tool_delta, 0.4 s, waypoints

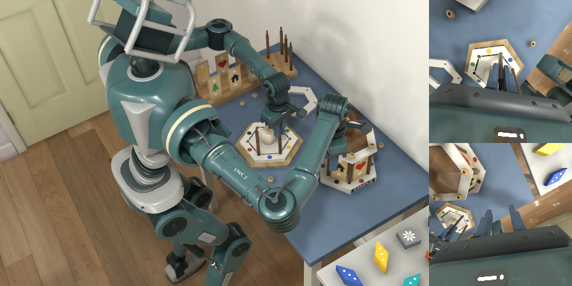R 183 1170 946, 0 100 0, 14 0 -99, 36. L 57 1286 1173, 0 100 0, -78 0 -62, 10. Base. Camera 1413, -9 74 66, 99 12 0

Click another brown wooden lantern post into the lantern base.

R500500500500499499500 L500500507500500500490 B500500500
